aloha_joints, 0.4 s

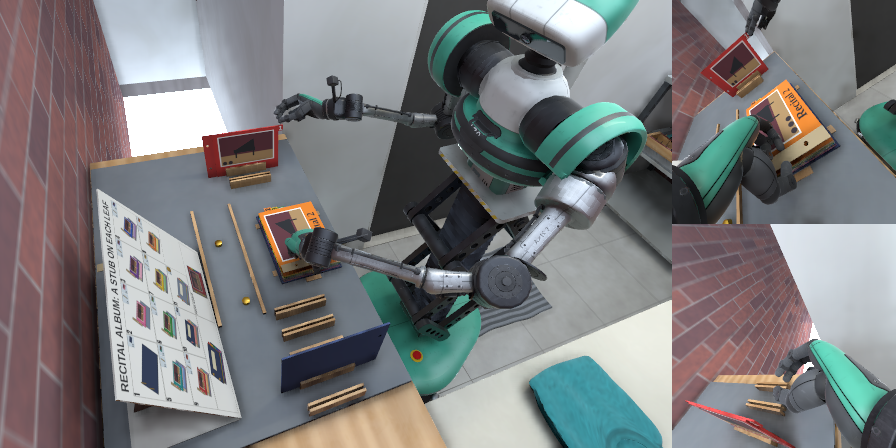R joints -23 12 17 130 -25 -50 120, 432 -435 148, 91 0 -42, 0 -100 -1, 12, tips 14 33 124, 23 61 125, 6 60 125, -10 41 65, -22 39 59. L joints 57 25 -62 72 89 -70 -56, 497 31 54, -7 0 -100, 1 100 0, 9, tips 18 -30 107, 18 -62 108, 6 -45 63, -10 -42 56, -22 -42 51. Torso joints 322. Base. Camera 750 581 868, -33 -59 -74, -92 37 11
[0.996, 0.443, -1.083, 1.257, 1.557, -1.224, -0.985, 0.09, 0.018, -0.030, 0.107, 0.018, -0.062, 0.108, 0.006, -0.045, 0.063, -0.010, -0.042, 0.056, -0.022, -0.042, 0.051, -0.396, 0.217, 0.298, 2.260, -0.441, -0.869, 2.097, 0.13, 0.014, 0.033, 0.124, 0.023, 0.061, 0.125, 0.006, 0.060, 0.125, -0.010, 0.041, 0.065, -0.022, 0.039, 0.059, 0.322, 0.000, 0.000, 0.000]

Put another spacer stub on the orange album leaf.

[0.990, 0.435, -1.082, 1.239, 1.558, -1.219, -0.997, 0.00, 0.018, -0.038, 0.103, 0.019, -0.055, 0.104, 0.006, -0.045, 0.063, -0.010, -0.042, 0.056, -0.022, -0.042, 0.051, -0.396, 0.217, 0.298, 2.261, -0.441, -0.868, 2.097, 0.13, 0.015, 0.034, 0.124, 0.023, 0.060, 0.125, 0.006, 0.060, 0.125, -0.010, 0.041, 0.065, -0.021, 0.039, 0.060, 0.322, 0.000, 0.000, 0.000]
